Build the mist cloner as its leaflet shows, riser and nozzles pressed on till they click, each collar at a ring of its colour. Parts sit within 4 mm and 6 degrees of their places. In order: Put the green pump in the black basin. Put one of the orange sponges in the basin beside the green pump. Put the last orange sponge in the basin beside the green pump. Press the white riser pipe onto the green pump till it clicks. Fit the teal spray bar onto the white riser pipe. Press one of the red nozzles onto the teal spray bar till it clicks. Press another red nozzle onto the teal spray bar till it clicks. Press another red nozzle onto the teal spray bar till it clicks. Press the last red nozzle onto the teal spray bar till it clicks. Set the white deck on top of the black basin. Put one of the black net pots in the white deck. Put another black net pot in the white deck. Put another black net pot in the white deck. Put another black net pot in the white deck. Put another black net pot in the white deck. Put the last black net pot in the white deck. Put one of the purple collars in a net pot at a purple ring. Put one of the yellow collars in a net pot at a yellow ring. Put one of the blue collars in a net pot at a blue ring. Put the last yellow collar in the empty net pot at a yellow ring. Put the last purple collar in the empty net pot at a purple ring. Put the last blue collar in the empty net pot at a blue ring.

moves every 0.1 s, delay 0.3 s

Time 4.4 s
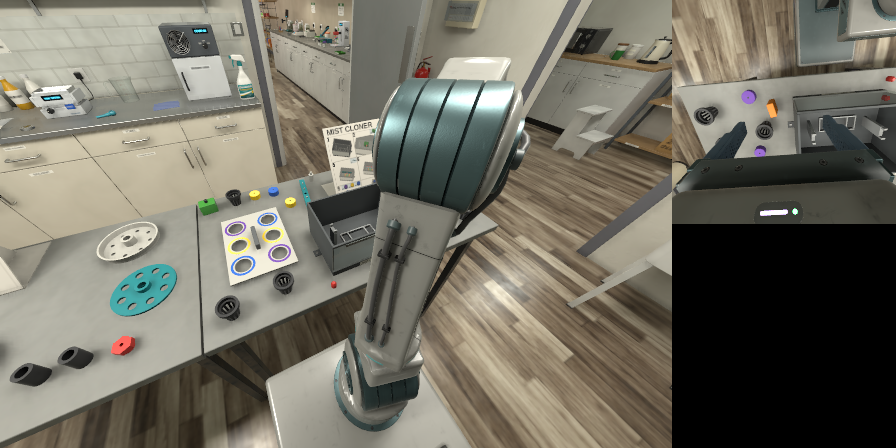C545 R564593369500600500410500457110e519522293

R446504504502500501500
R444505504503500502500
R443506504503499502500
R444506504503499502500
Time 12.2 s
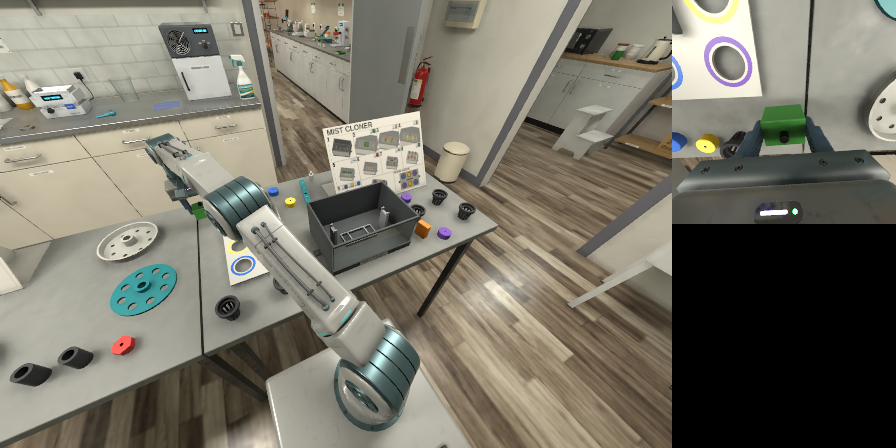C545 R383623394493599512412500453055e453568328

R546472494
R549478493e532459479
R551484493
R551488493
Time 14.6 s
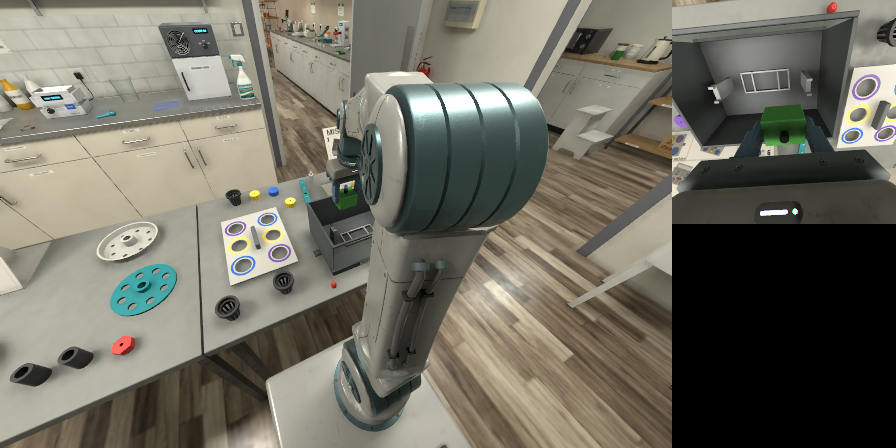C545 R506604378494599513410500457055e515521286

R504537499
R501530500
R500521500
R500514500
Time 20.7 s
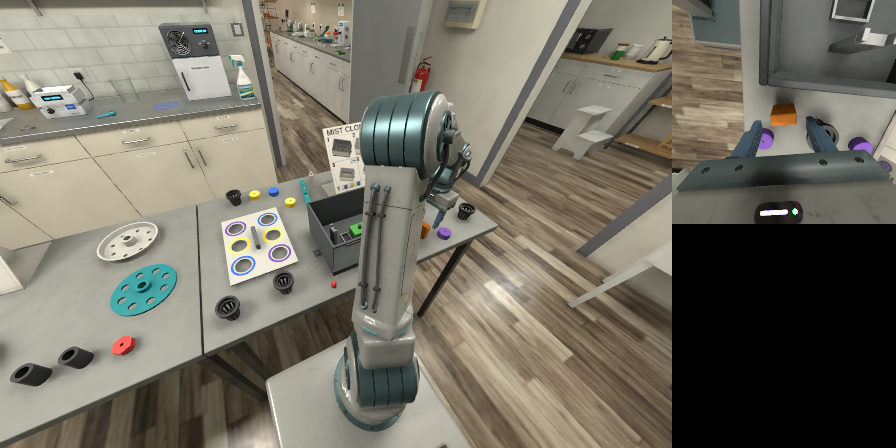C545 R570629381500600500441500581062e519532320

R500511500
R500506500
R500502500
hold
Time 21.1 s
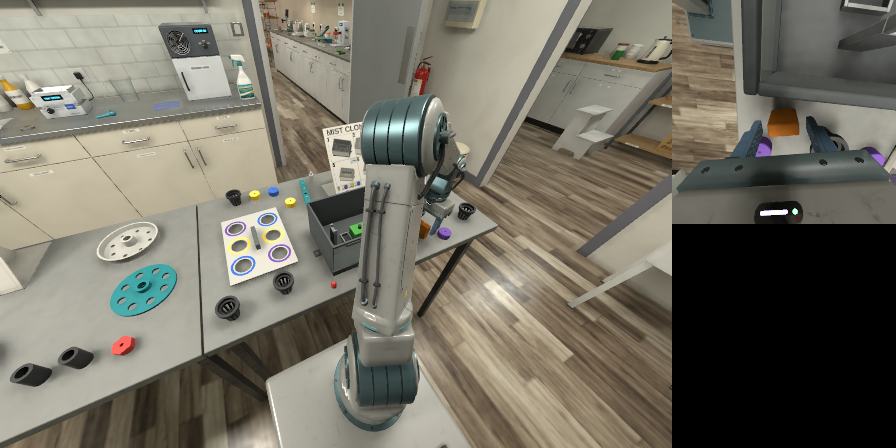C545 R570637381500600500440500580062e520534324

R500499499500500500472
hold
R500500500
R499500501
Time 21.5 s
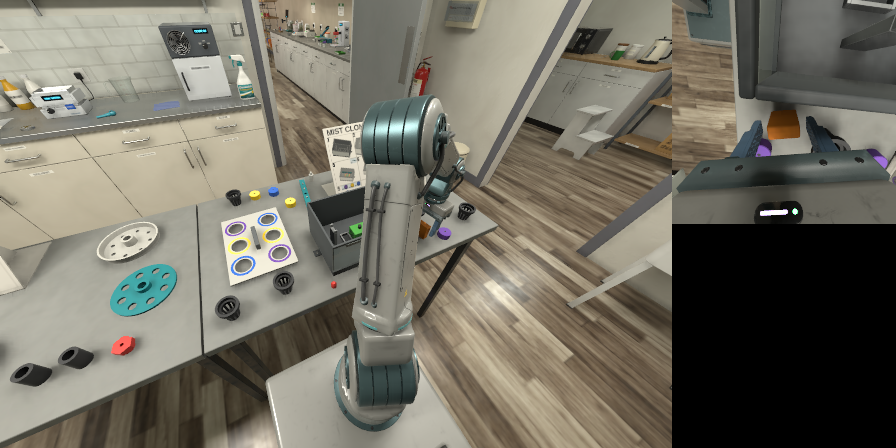C545 R570638381500600500440500580060e520534325

hold
R500500500500500500492
hold
hold
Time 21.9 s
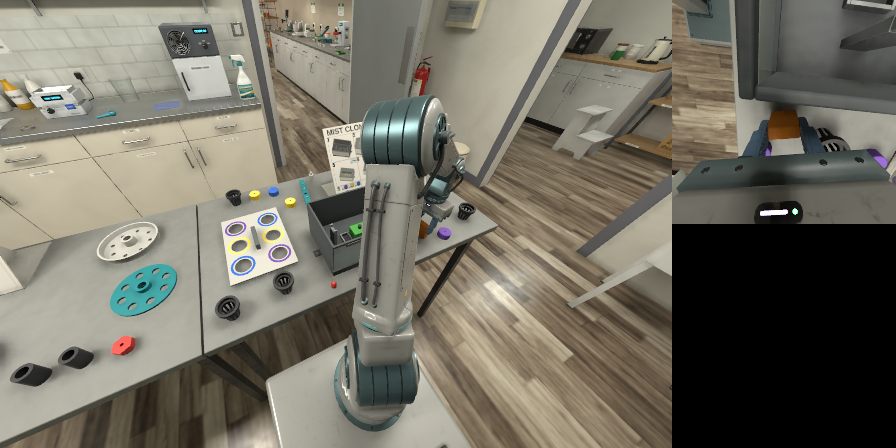C545 R570638381500600500440500580041e520534325

hold
R500492500
R500483500
R500472500
R500463500
R499454500
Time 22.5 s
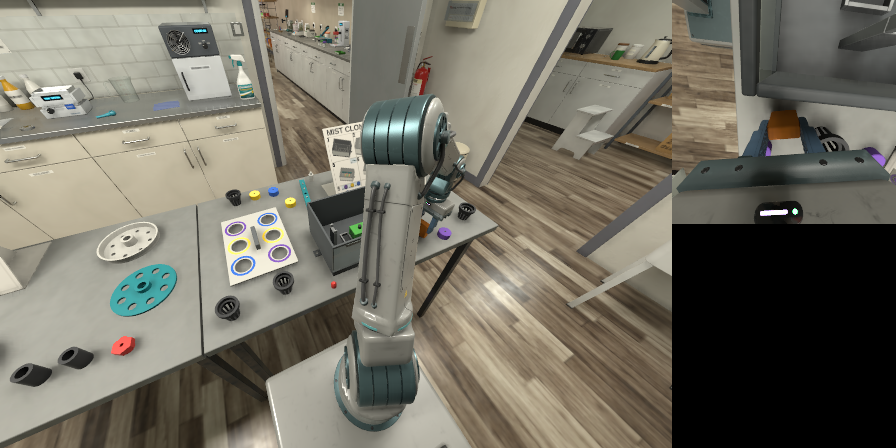C545 R570636381500600500441500580041e520534324

R498450500500501500500
R493450500500502500500
R485453500500503500500
R472461500500504500500
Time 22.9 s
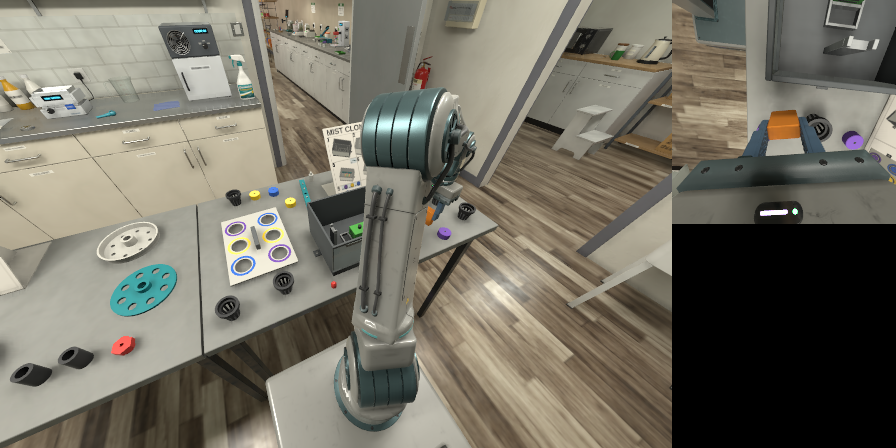C545 R570619381500600500441500580041e519530317

R461472499499505501500
R453486500499505501500
R450499500500505500500
R450509500500504500500
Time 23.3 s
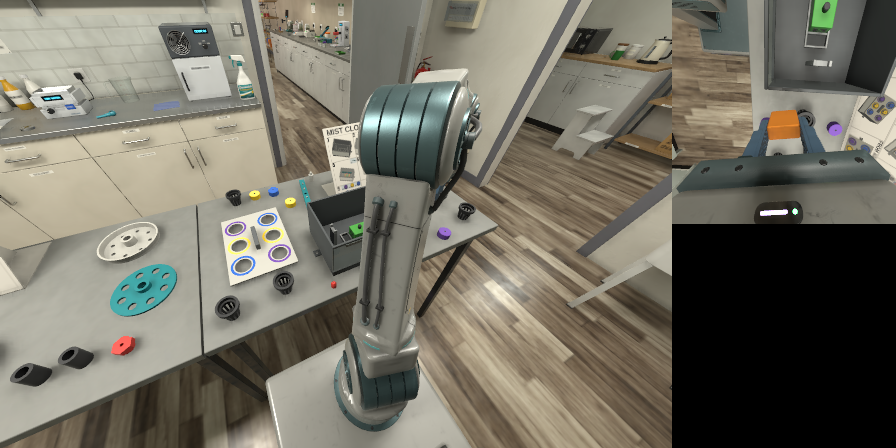C545 R559600381500600500446500584041e516526306

R452517500500504501500
R458527501500505501500
R465535500500505500500
R476539500500504500500
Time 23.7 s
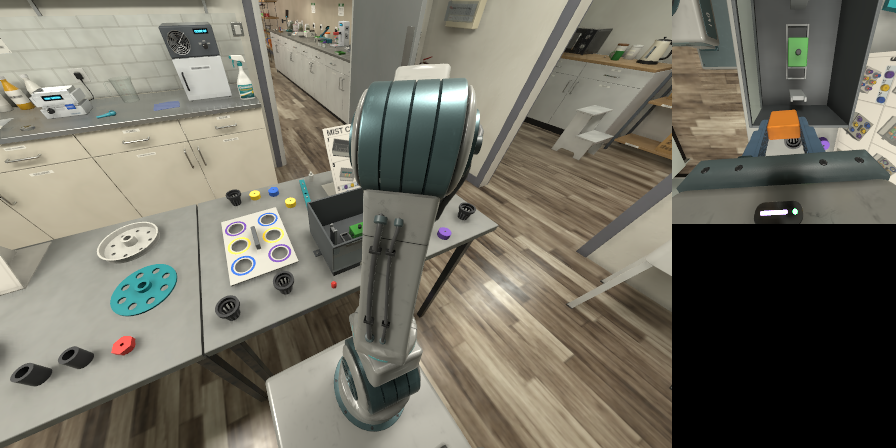C545 R541601381500600500451500587041e514524300

R485539500500503500500
R493534500
R497528500
R500520500
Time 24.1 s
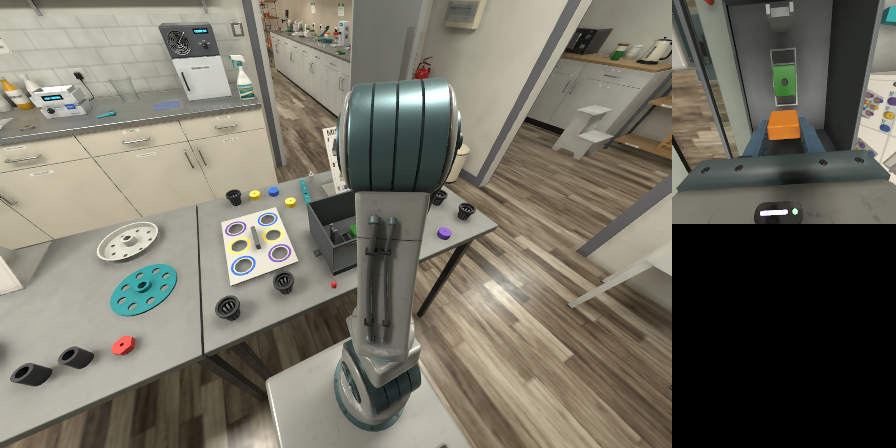C545 R527618381500600499457501590041e510525302

R500514500500501501500
R500507500
hold
hold
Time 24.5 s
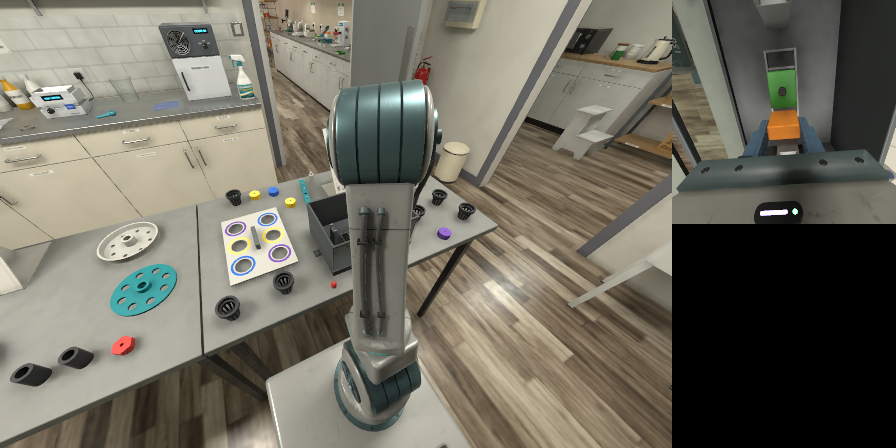C545 R526627381500600500458500591041e508526307

hold
R499501500
R499503500500499499500
R499505501
R499506501
R500506500501500500500
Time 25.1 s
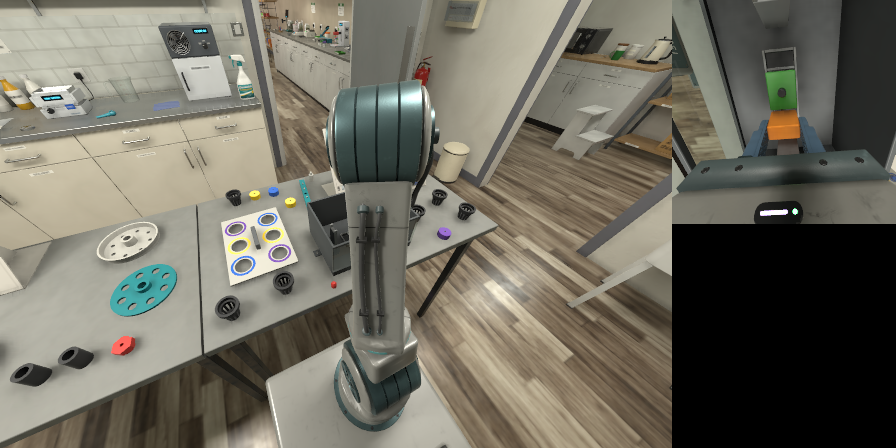C545 R526628381500600500458500591041e508526307

R500506500
R500505500
R500506500
R500506500
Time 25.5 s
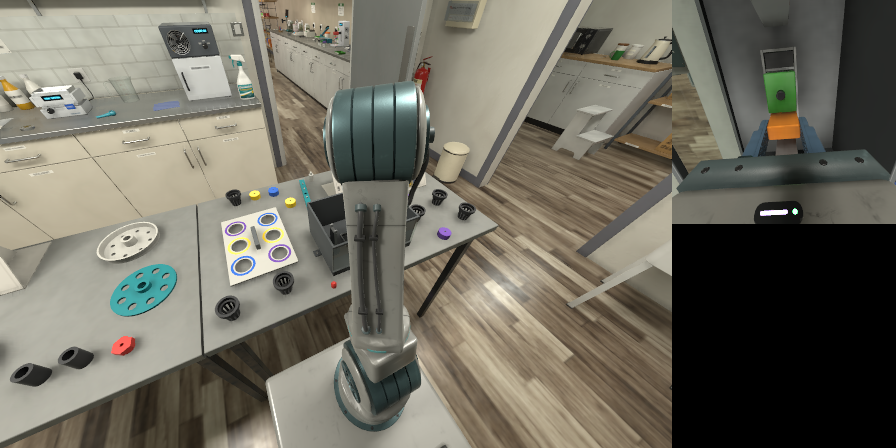C545 R526631381500600500457500590041e508527308

R500505500
R500505500
R501505500
hold
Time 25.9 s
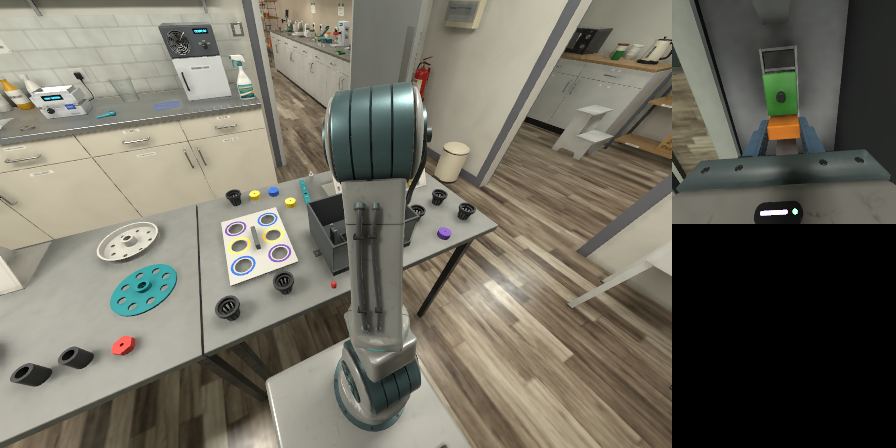C545 R526633381500600500457500590041e507527309

hold
R500500500500500500514
R500500500500500500510
hold
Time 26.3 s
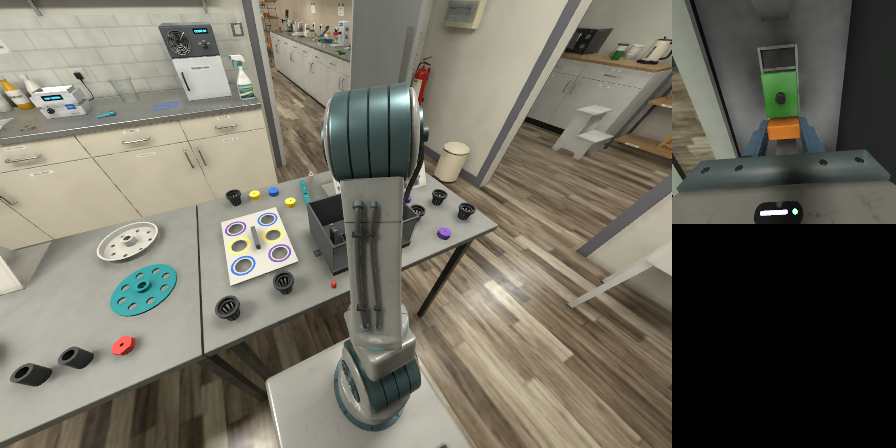C545 R526635381500600500457500590041e507528310

R500494500
R500486500
R499474502500503501500
R498463504501508502500
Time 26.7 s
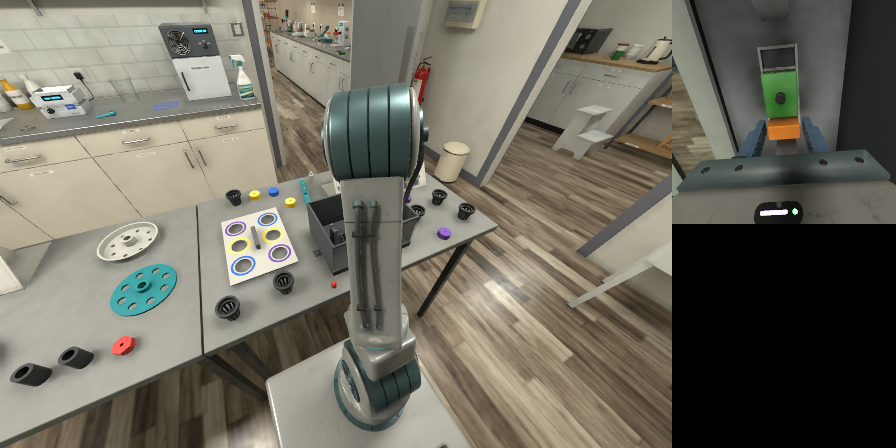C545 R526635381500600501457500590051e507528310

R496455512501514504500
R494453521502520506500
R491456531503524507500
R490459536504526507500
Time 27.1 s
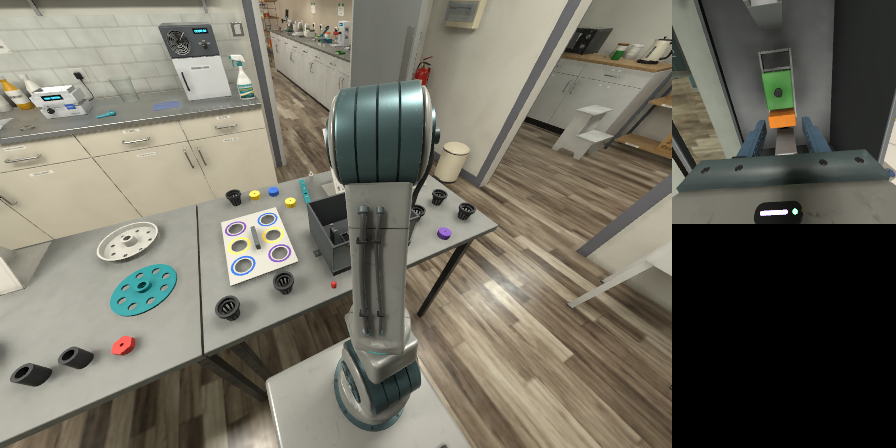C545 R526625382499600501462499593051e509526305

R488463541505528508500e490508518
R487466545506530508500
R487468547507530507500
R488470548508530506500
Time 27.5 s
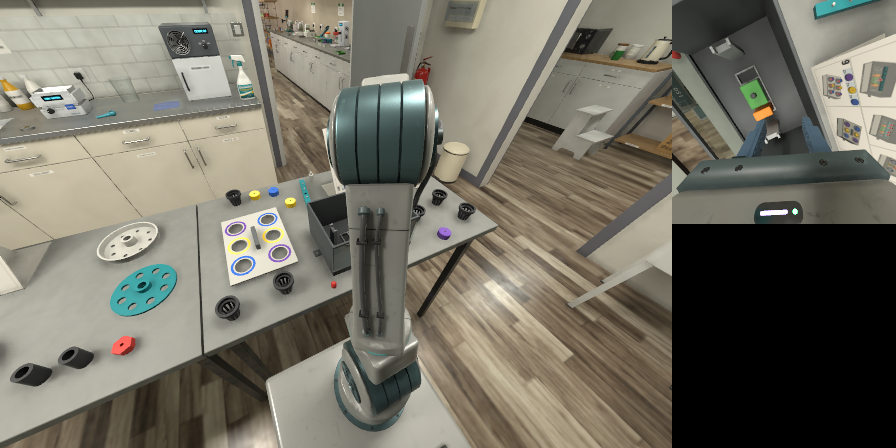C545 R522605394491599507494493600051e508526307

R489471548508530505500
R489471549508529504500
R490473547508525503500
R491476544508522502500
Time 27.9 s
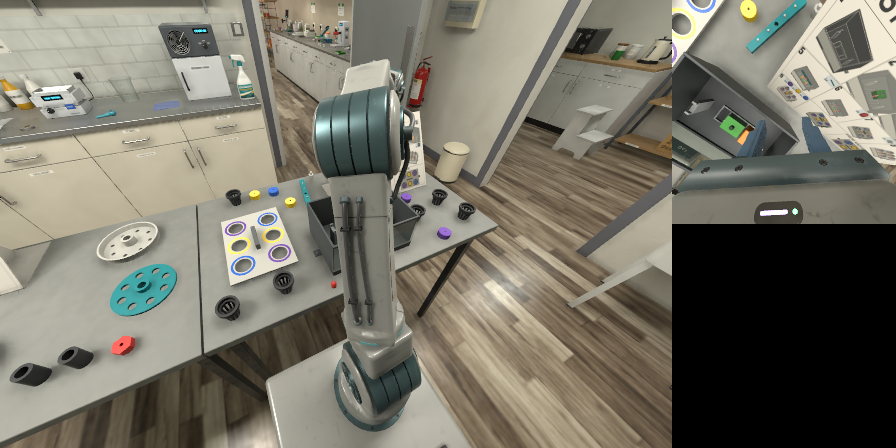C545 R516590416487596523543484589051e502532318

R492481538506518501500
R493487532505513501500
R496496524504509500500
R499503514502506500500
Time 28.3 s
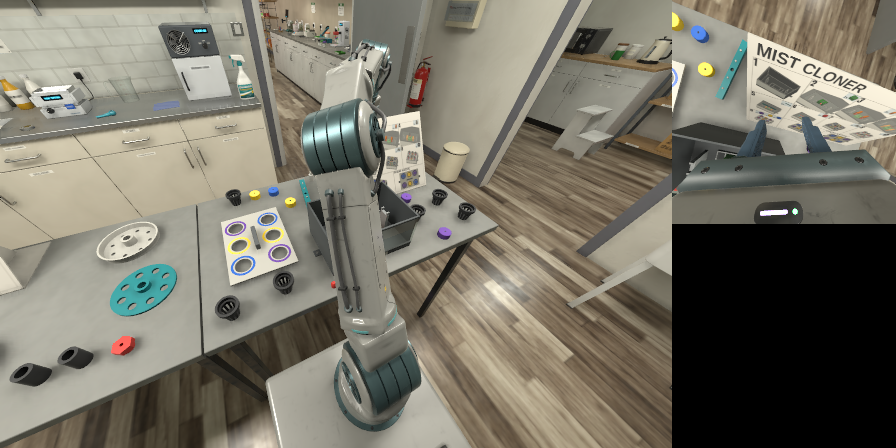C545 R512578435494593536572479566051e498540330

R499504507
hold
R500501500501500500500
hold
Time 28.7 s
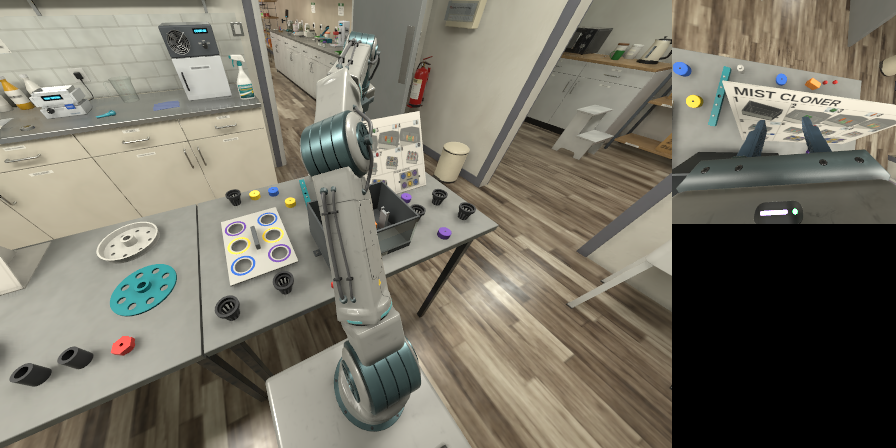C545 R511577443498592540579477556051e498544335

R500500500
hold
R500495500
R500490499
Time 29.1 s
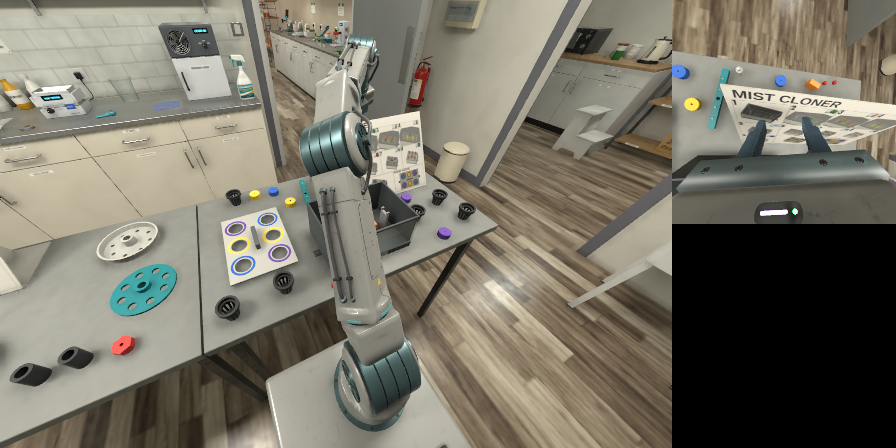C545 R511578443498591541580477555051e497544335

R501492500
R501499501
R500506501
R500508500
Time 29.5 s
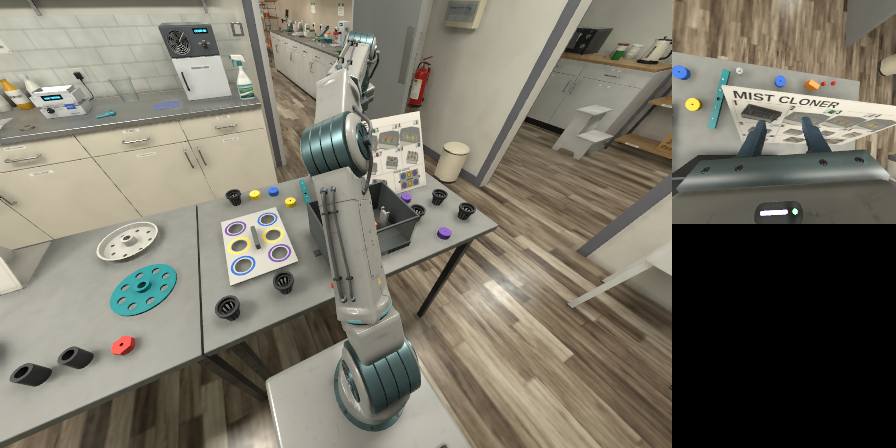C545 R510576443498591541580476555051e498544335

R499506500
hold
R500501500
hold
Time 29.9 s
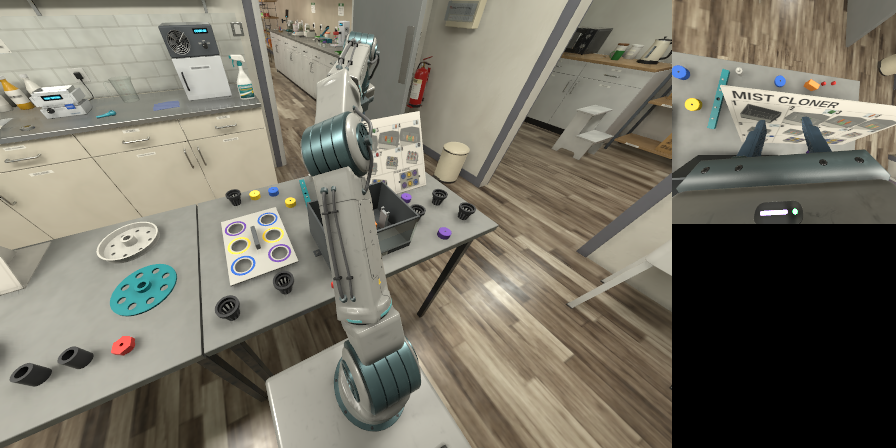C545 R511577444498591541580477555051e498544335

hold
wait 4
R501493500
R501488500
R500493500
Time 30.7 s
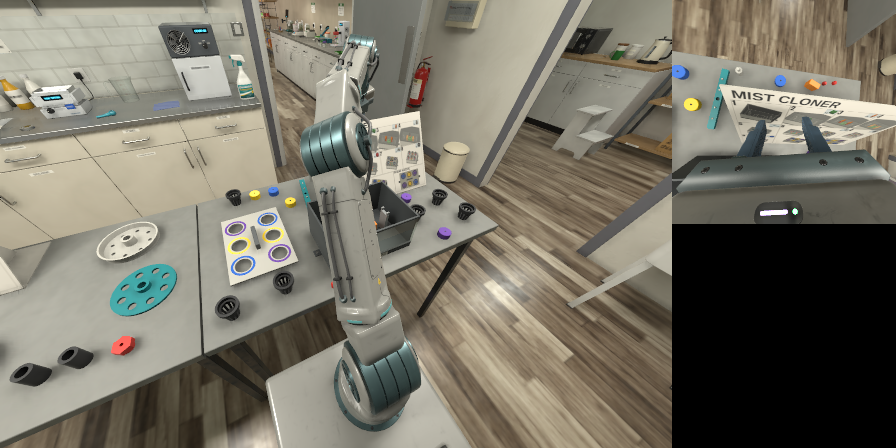C545 R511578444498591541580477555051e498544335

R500503501
R499508501
R500508500
R500505499
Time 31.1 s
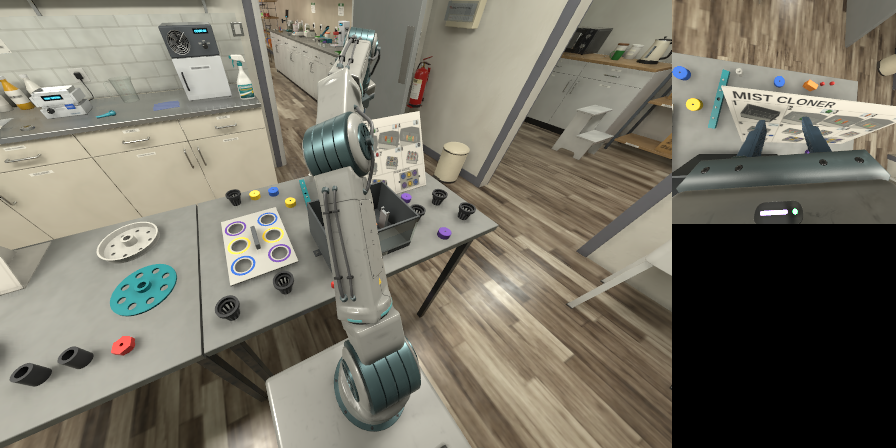C545 R511575444499591541580477555051e498544336

hold
hold
R501500500
R501499500
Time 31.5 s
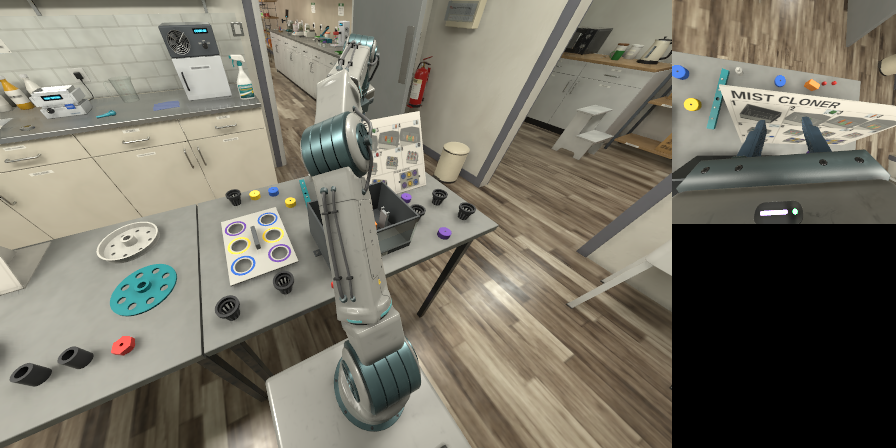C545 R511578444498591541580477556051e498544335

R501493500
R500489500
R500494500
R500502500
R499507500
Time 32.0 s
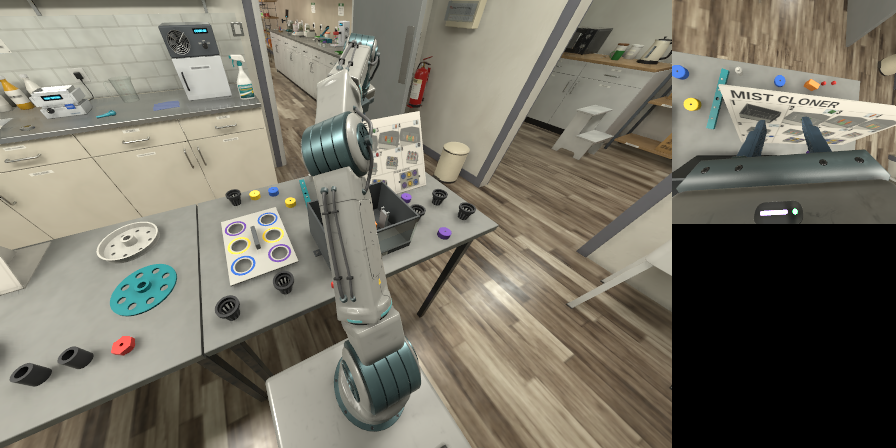C545 R511577444499591541580477555051e498544336

R499508500
hold
hold
R500500500
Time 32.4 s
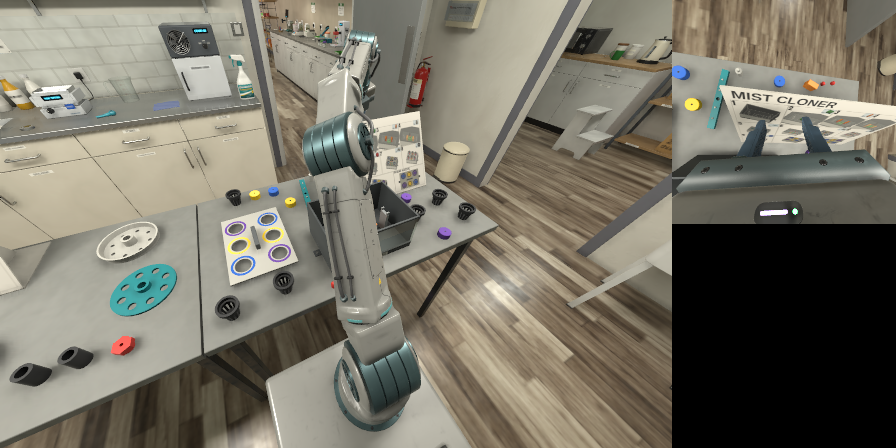C545 R511576444498591541580477555051e498544336

hold
R500499500
R500494500
R500489500
R501494500
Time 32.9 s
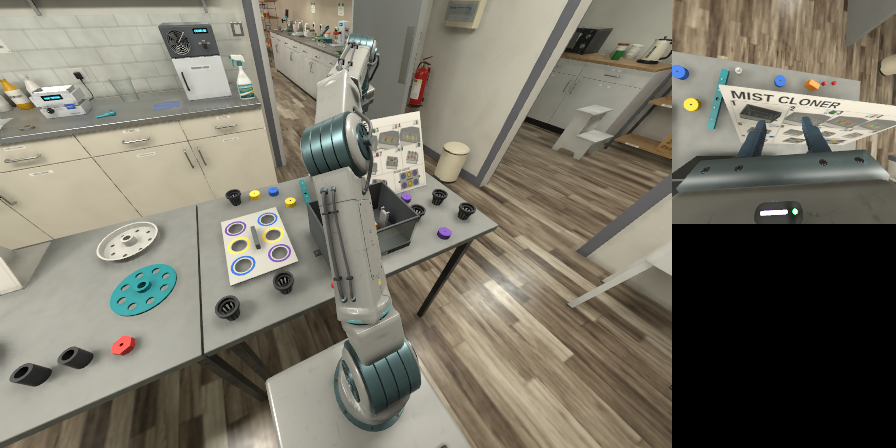C545 R511577444498591541580477556051e498544335

R501502500
R500507500
R498508500
hold
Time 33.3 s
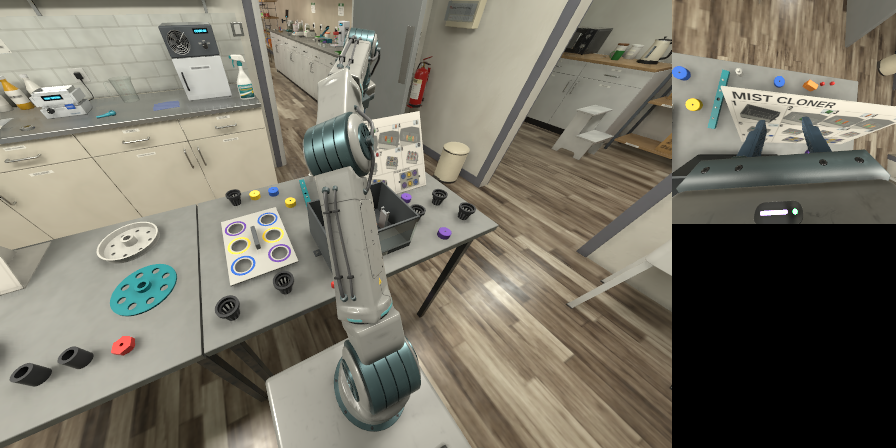C545 R511575444499591541580477555051e499544336

hold
R501500499
hold
R501500500
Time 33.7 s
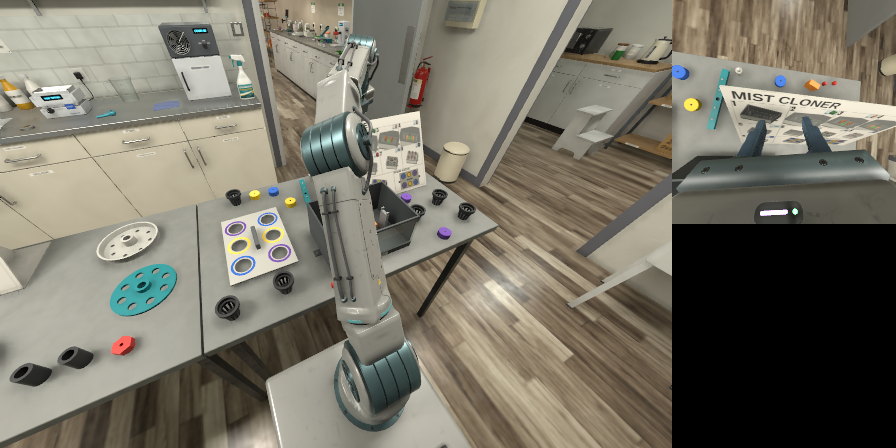C545 R510578444498591541580477556051e498544335

R500499500
R500494500
R500489500
R500494500
R500502500
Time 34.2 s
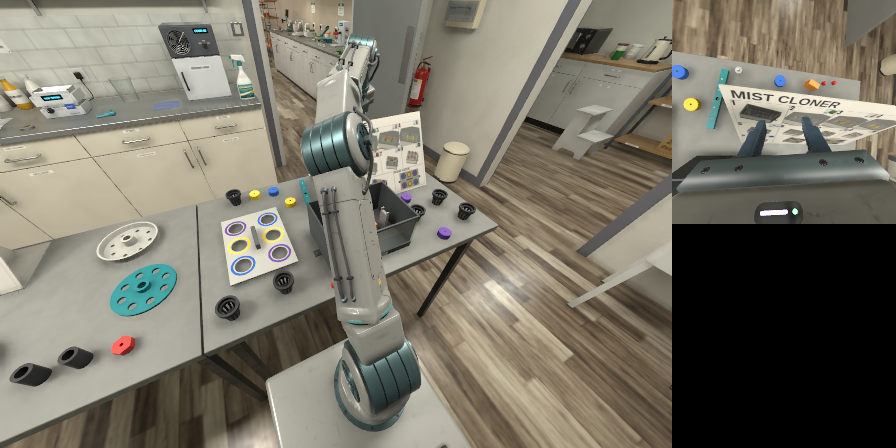C545 R511577444498591541580477556051e498544335

R500507501
R500507500
R499505500
hold
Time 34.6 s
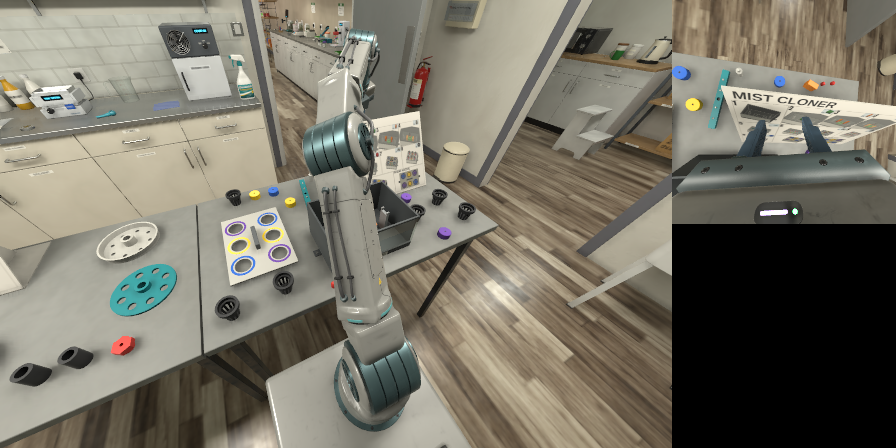C545 R511575444499591541580477555051e498544336

hold
hold
R501494500
R500489500
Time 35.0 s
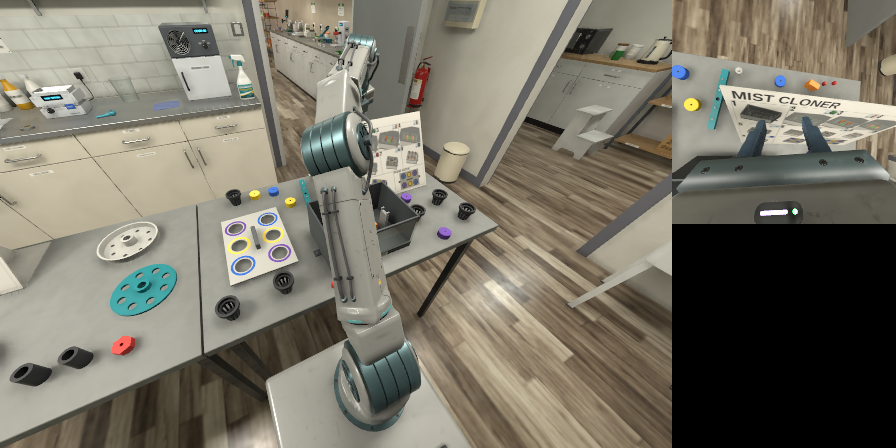C545 R510577444498591541580477556051e498544335

R501494500
R501502500
R501507500
R499508499
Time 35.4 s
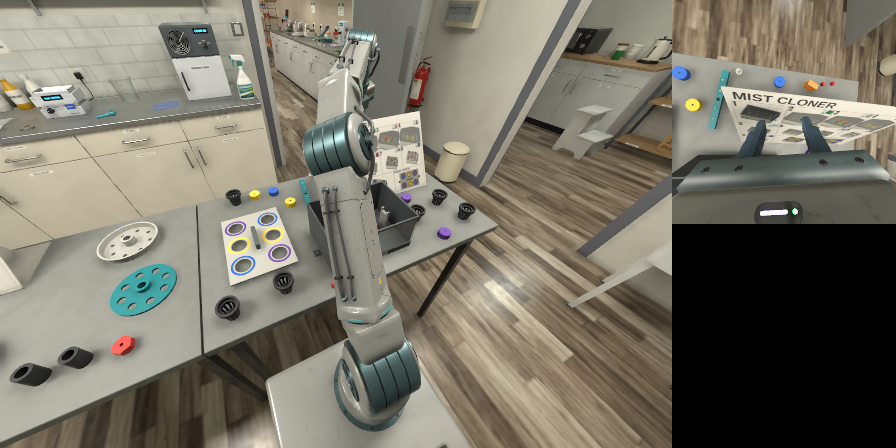C545 R511575444499591541580477555051e499544336

hold
hold
R501500500
hold
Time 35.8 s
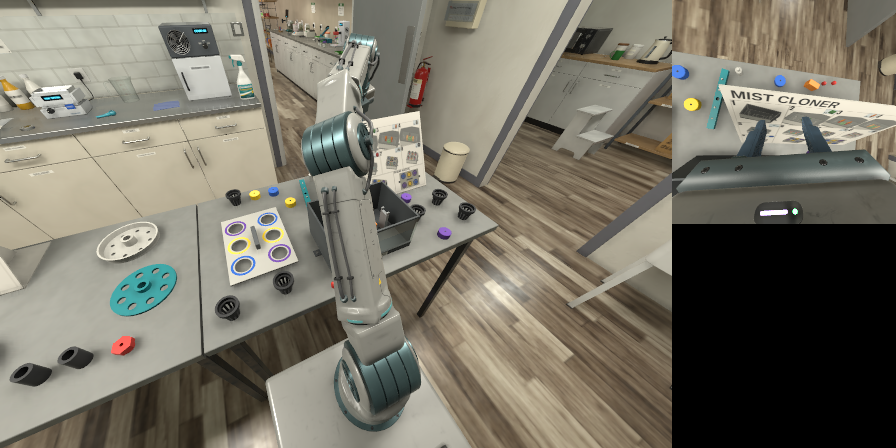C545 R511578444498591541580477556051e498544335

R501499500
R501494500
R501489500
R500494500
R499502500
R498507500
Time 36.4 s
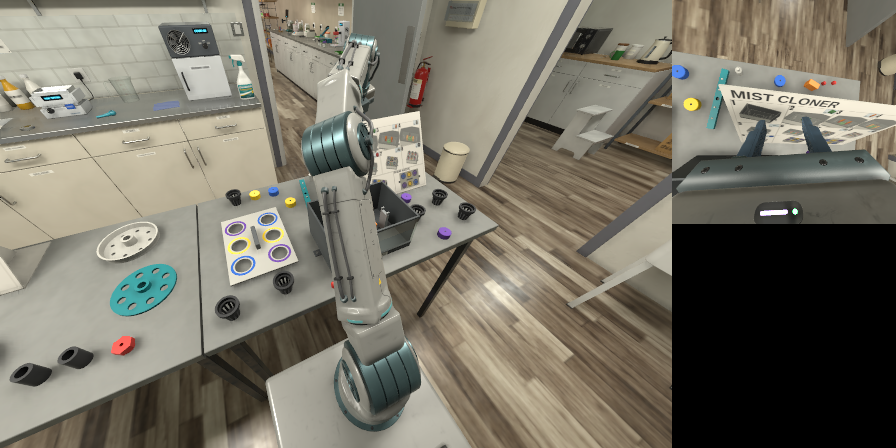C545 R511576444499591541580476555051e499544336

R499508500
hold
hold
hold
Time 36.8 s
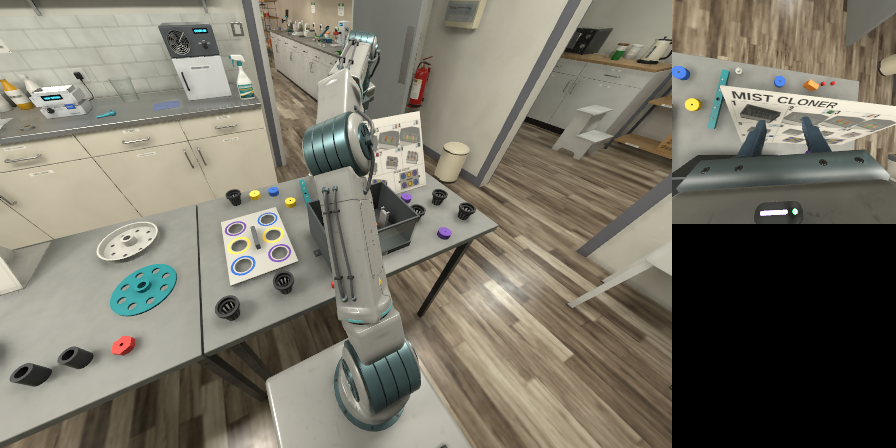C545 R511576444498591541580477555051e498544336

R500494500
R501489500
R501494500
R501502500
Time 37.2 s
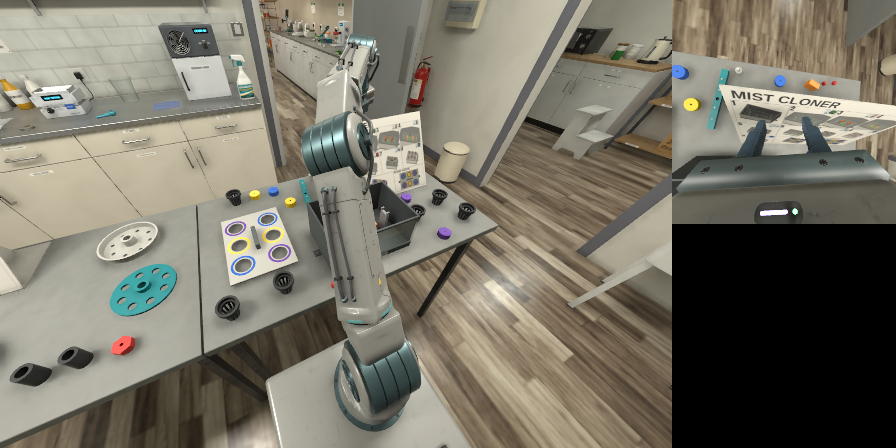C545 R511578444498591541580477556051e498544335

R500507500
R499507499
R499505499
hold
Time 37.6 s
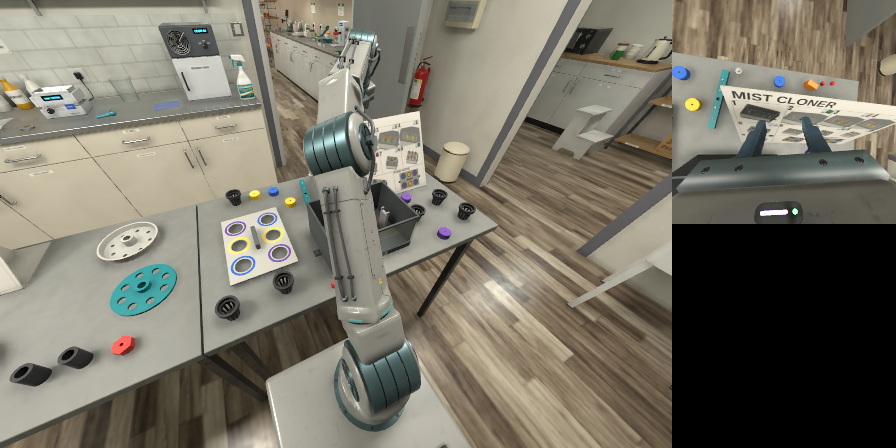C545 R511576444498591541580477555051e499544336

hold
hold
R503494495499498500500
R505489488498495500500
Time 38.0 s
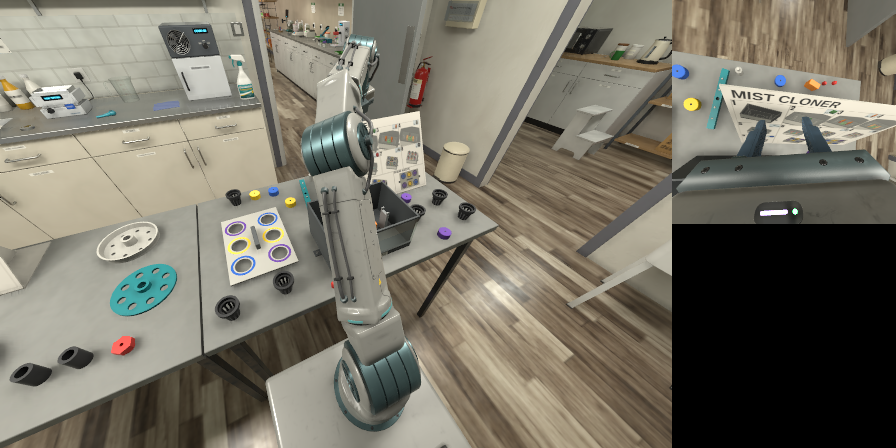C545 R511578444498591541580477556051e498544335

R511489475497491500500
R514493464495488500500
R516496457494485499500
R517499455494483498500e508481471
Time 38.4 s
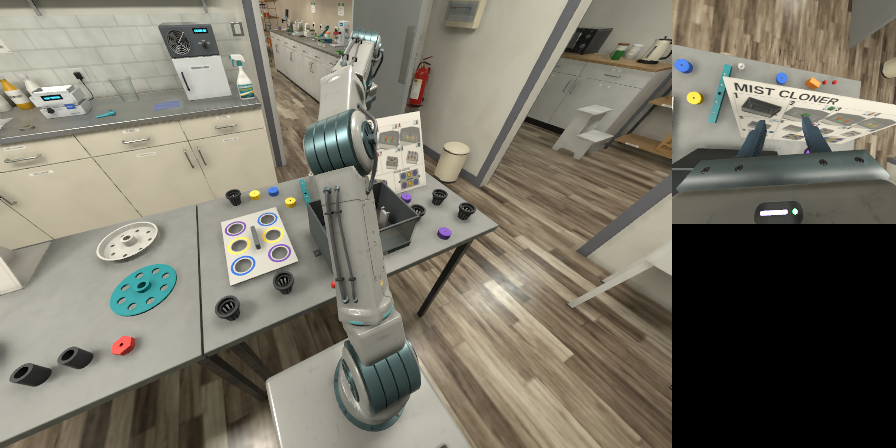C545 R513575438496592538576478562051e500541332

R516501456493482498500e509483474
R516501458493482498500e511486477
R516501460493482497500
R516501461494482497500
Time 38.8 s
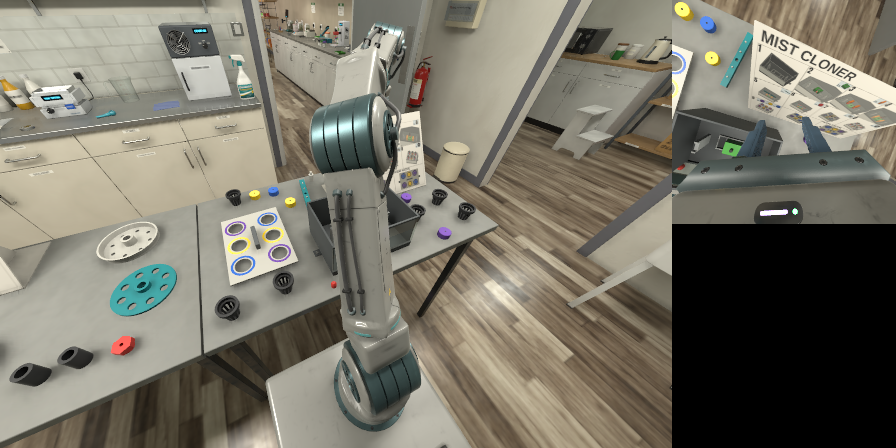C545 R520574420490595529558482579051e504532319

R515501462494482497500
R516502462494482496500
R516502462494482495500
R516501461494482495500
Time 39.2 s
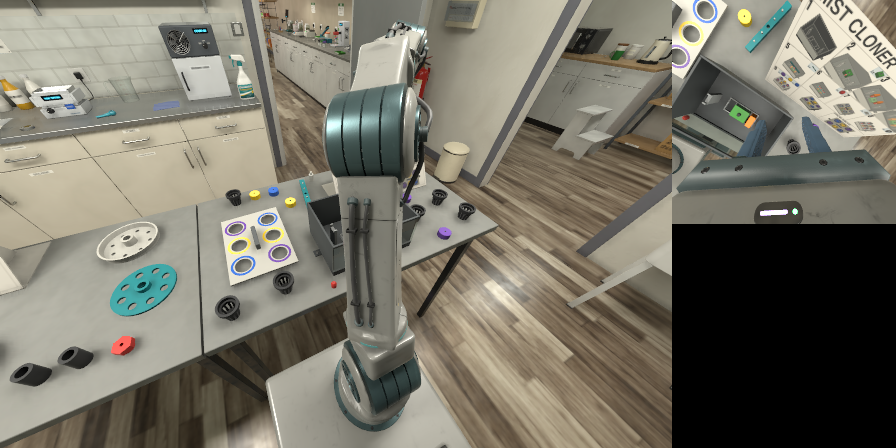C545 R527574403488598517534488593051e509527309

R518501460495482495500
R519501459496482495500
R519502457496483495500
R518504458496484495500
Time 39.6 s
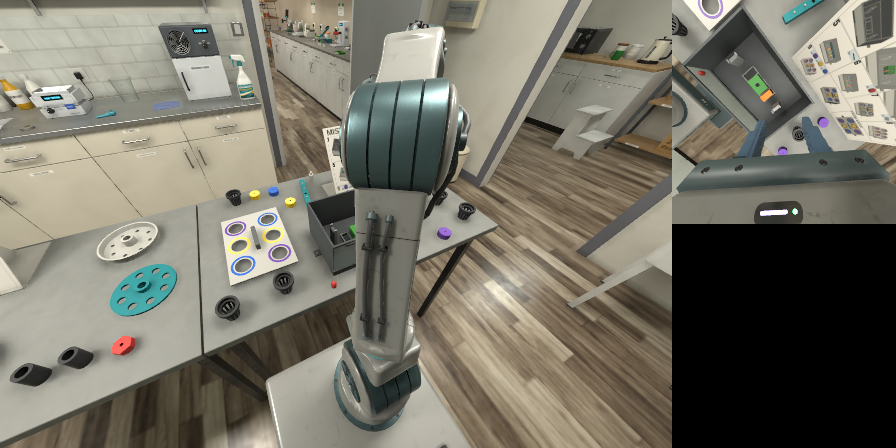C545 R534575387492599507507493600051e513524298

R516507465497487496500
R513509473498491497500
R508510483498494498500
R504509490499496498500
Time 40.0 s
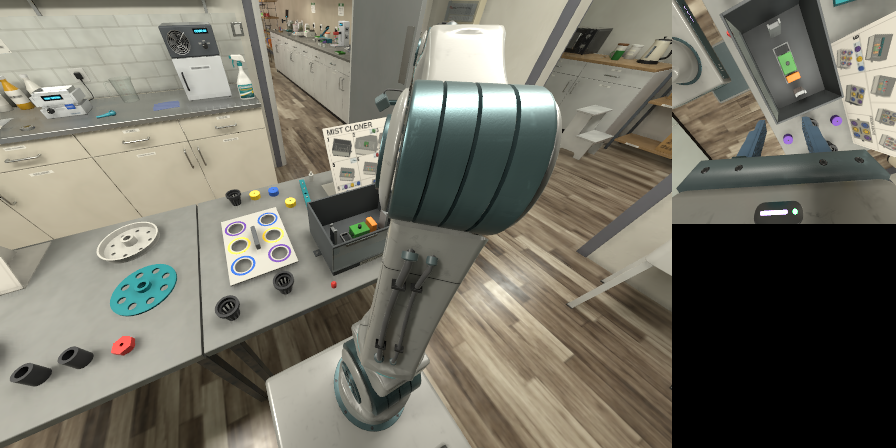C545 R542577370497600502484498599051e520521284

R501506496499498499500
R500502499
hold
hold
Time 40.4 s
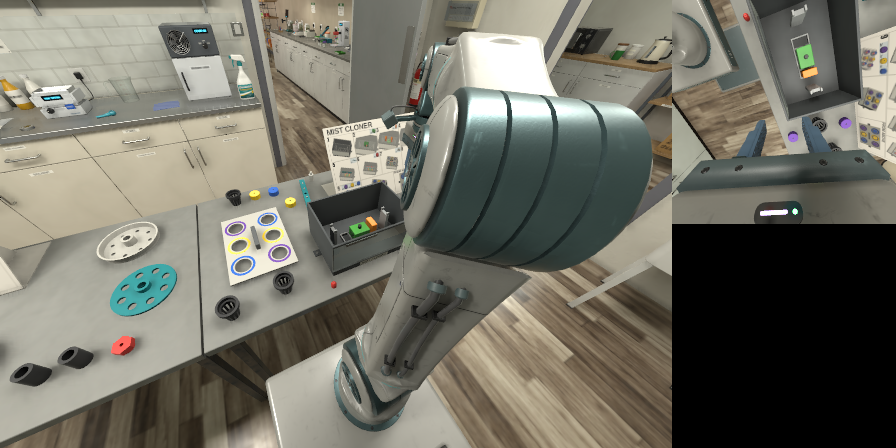C545 R544581365500600500477500597051e522521279

hold
R500497500e501497499
R500492500e501492499
R501486500e500485500
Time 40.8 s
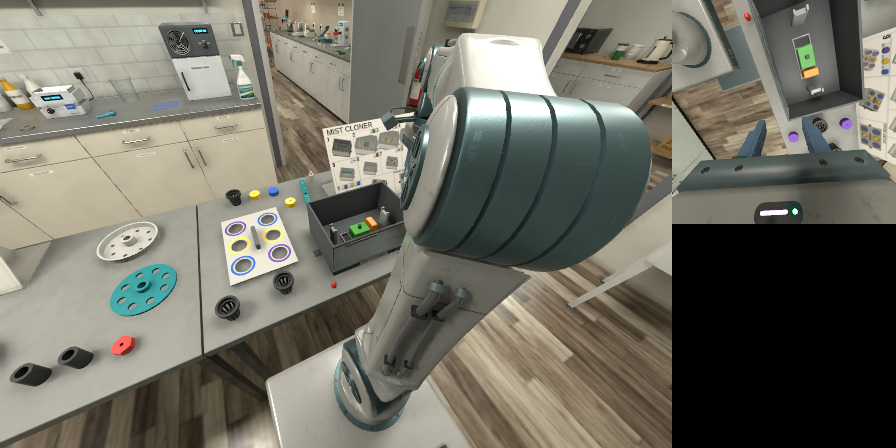C545 R544581365500600500477500597051e522521280

R500481500e500480500
R500476500e500478500
R500472500e500478500
R500475500e500478500
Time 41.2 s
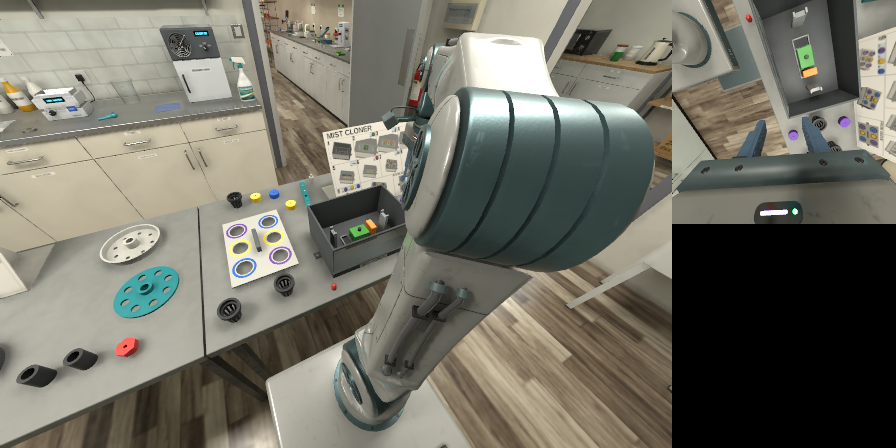C545 R544581365500600500477500597051e522521280

R500477500e500478500
R500478500e500478500
R500478500e500478500
R500478500e500478500
